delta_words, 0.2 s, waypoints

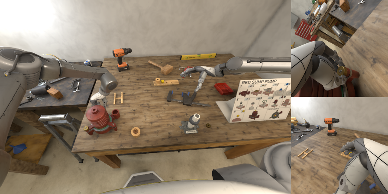R 256 424 482, -59 79 -18, -31 -1 95, 104, tips 8 -18 128, 25 121 130, 6 121 130, -12 122 126. L -304 604 423, 3 97 -24, 100 -4 -2, 19, tips 16 -32 134, 26 -69 135, 6 -65 134, -11 -45 61. Base. Camera 688, 0 76 65, 100 0 0

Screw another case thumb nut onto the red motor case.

R right 0t500500500i500500500m500500500 L right 1 up 1 tipaway 1 cw 13 tipright 4 close 16t501475492i498514495m500510496r500499499 B500500500
